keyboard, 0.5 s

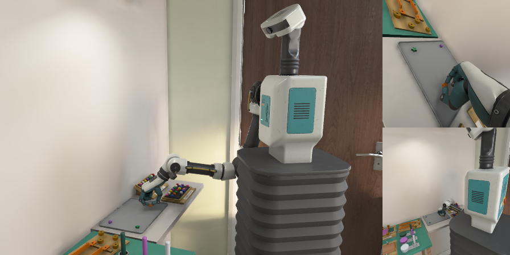R -186 596 1222, -4 100 -1, -98 -5 -21, 2, tips 18 33 107, 18 57 108, 6 43 70, -10 41 62, -21 40 56. Base. Camera 1445, 0 19 98, 100 0 0

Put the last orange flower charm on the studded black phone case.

> d52 r12 w73 e1 x2 thumb 0 1 0
